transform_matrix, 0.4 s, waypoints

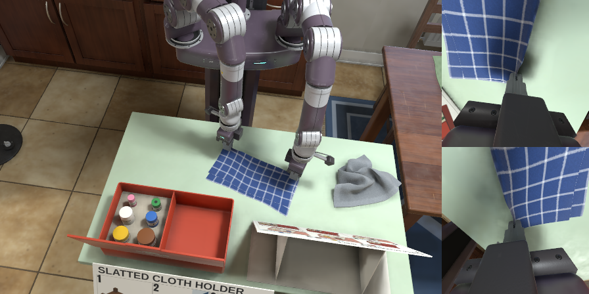R 339 -33 24, 0 0 -100, 88 -48 0, 2. L 459 195 23, -1 0 -100, -89 46 1, 2. Base. Camera 1152 -98 1155, -58 3 -81, 1 100 3
right matrix: 0.480 0.878 0.001 0.339 0.878 -0.480 0.001 -0.033 0.001 0.001 -1.000 0.024; gripper: 0.002
left matrix: -0.464 -0.886 -0.005 0.459 -0.886 0.464 0.001 0.195 0.001 0.005 -1.000 0.023; gripper: 0.002
base: 0.000 0.000 0.000

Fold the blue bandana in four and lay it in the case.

right matrix: 0.480 0.878 0.002 0.331 0.878 -0.480 0.000 -0.028 0.001 0.001 -1.000 0.033; gripper: 0.020
left matrix: -0.466 -0.885 0.000 0.450 -0.885 0.466 0.004 0.199 -0.004 0.002 -1.000 0.031; gripper: 0.020
base: 0.000 0.000 0.001
